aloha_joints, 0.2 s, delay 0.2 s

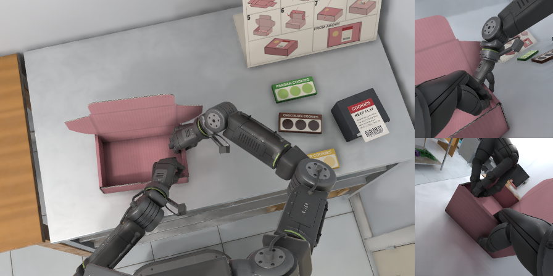R joints 42 38 -64 81 94 -57 -69, 473 -113 29, 0 8 -100, -2 100 8, 5, tips 12 35 102, 17 53 105, 4 52 104, -10 52 102, -23 51 92. L joints 7 13 -54 112 -12 -53 55, 403 -89 86, 19 -42 -89, -93 21 -30, 0, tips 11 -35 102, 20 -41 105, 3 -41 105, -10 -42 102, -23 -43 92. Torso joints 799. Base. Camera 83 -88 1402, 28 -7 -96, -23 -97 0
[0.125, 0.230, -0.945, 1.957, -0.217, -0.917, 0.956, 0.00, 0.011, -0.035, 0.102, 0.020, -0.041, 0.105, 0.003, -0.041, 0.105, -0.010, -0.042, 0.102, -0.023, -0.043, 0.092, 0.728, 0.660, -1.114, 1.411, 1.637, -0.990, -1.203, 0.06, 0.012, 0.035, 0.102, 0.017, 0.053, 0.105, 0.004, 0.052, 0.104, -0.010, 0.052, 0.102, -0.023, 0.051, 0.092, 0.799, 0.000, 0.000, 0.000]

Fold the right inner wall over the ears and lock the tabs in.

[0.123, 0.221, -0.949, 1.915, -0.224, -0.901, 0.958, 0.00, 0.013, -0.047, 0.097, 0.018, -0.033, 0.102, 0.004, -0.037, 0.102, -0.010, -0.042, 0.102, -0.023, -0.043, 0.092, 0.726, 0.648, -1.116, 1.391, 1.639, -0.992, -1.214, 0.00, 0.013, 0.046, 0.098, 0.017, 0.045, 0.102, 0.003, 0.049, 0.103, -0.011, 0.050, 0.102, -0.023, 0.050, 0.092, 0.797, 0.000, 0.000, 0.000]
